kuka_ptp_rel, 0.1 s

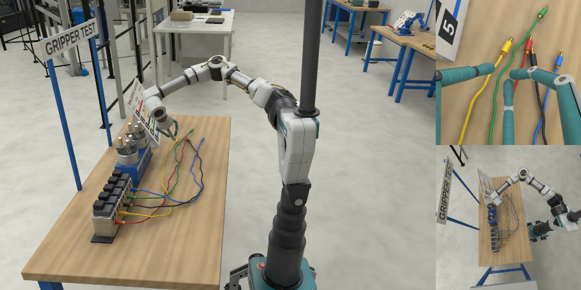R joints 115 54 -129 82 -101 96 39, 519 -518 81, -21 -56 -80, -96 26 7, 18, tips 0 -29 199, 7 4 199, -8 5 200. Torso joints 298. Base. Camera 386 1064 917, -6 -87 -49, -100 6 1

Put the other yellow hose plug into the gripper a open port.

PTP_REL {A1 -0.98, A2 1.20, A3 0.77, A4 -0.70, A5 -1.01, A6 -0.27, A7 -0.82}
GRIP(17.7)
